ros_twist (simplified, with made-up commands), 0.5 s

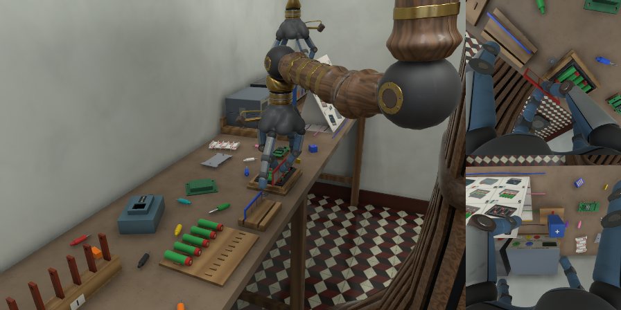R 517 -543 281, 0 0 -100, 71 71 0, 121, tips 0 -70 179, 146 0 158, 0 70 179, -146 0 158. L 367 -25 97, 1 1 -100, 100 0 1, 0, tips 0 9 179, 116 0 177, 0 -8 179, -118 0 176. Base. Camera 35 820 513, 46 -80 -39, -88 -47 -5

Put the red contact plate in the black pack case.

right_twist: {linear: {x: 0.000, y: 0.000, z: 0.000}, angular: {x: 0.00, y: 0.00, z: 0.00}}
right_gripper: {position: 0.121}
right_thumb: {thumb_x: 0.000, thumb_y: 0.000, thumb_z: 0.000}
right_index: {index_x: 0.000, index_y: 0.000, index_z: 0.000}
right_middle: {middle_x: 0.000, middle_y: 0.000, middle_z: 0.000}
right_ring: {ring_x: 0.000, ring_y: 0.000, ring_z: 0.000}
left_twist: {linear: {x: 0.018, y: -0.146, z: -0.026}, angular: {x: 0.00, y: 0.01, z: 0.00}}
left_gripper: {position: 0.000}
left_thumb: {thumb_x: 0.000, thumb_y: 0.000, thumb_z: 0.000}
left_index: {index_x: 0.000, index_y: 0.000, index_z: 0.000}
left_middle: {middle_x: 0.000, middle_y: 0.000, middle_z: 0.000}
left_ring: {ring_x: 0.000, ring_y: 0.000, ring_z: 0.000}
cmd_vel: {linear: {x: 0.000, y: 0.000}, angular: {z: 0.000}}
